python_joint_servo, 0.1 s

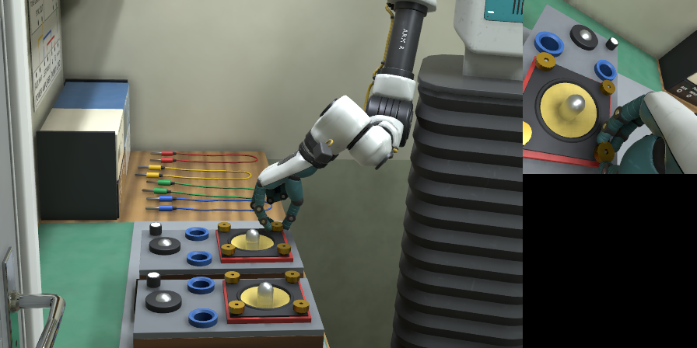R joints 16 5 87 -33 -99 81, 440 -366 130, 0 1 -100, 2 -100 -1, 13, tips 9 32 123, 24 60 125, 6 60 124, -10 42 56, -22 42 51. Torso joints 452. Base. Camera 1743 -95 697, -92 -21 -34, -24 97 4
arm.servo_j([0.272, 0.083, 1.515, -0.568, -1.726, 1.417])
arm.gripper.move(0.013)
arm.move_thumb(0.009, 0.032, 0.123)
arm.move_index(0.024, 0.060, 0.125)
arm.move_middle(0.006, 0.060, 0.124)
arm.move_ring(-0.010, 0.042, 0.056)
arm.move_little(-0.022, 0.042, 0.051)
torso.move(0.452)
base.move(0.000, 0.000, 0.000)

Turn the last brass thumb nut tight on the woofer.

arm.servo_j([0.275, 0.086, 1.510, -0.568, -1.728, 1.424])
arm.gripper.move(0.000)
arm.move_thumb(0.015, 0.040, 0.121)
arm.move_index(0.023, 0.057, 0.124)
arm.move_middle(0.006, 0.058, 0.123)
arm.move_ring(-0.010, 0.043, 0.056)
arm.move_little(-0.021, 0.041, 0.052)
